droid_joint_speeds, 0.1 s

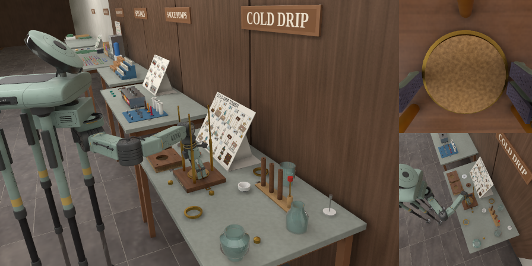R joints 53 97 -93 115 -92 76 39, 709 55 41, 16 7 -98, 41 -91 0, 106. Torso joints 599. Base. Camera 808 -1427 854, -5 93 -38, 100 2 -7

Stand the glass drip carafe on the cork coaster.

[0.00, 0.01, 0.02, 0.00, 0.02, 0.01, 0.00, 0.08, 0.000, 0.000, 0.000, 0.00]
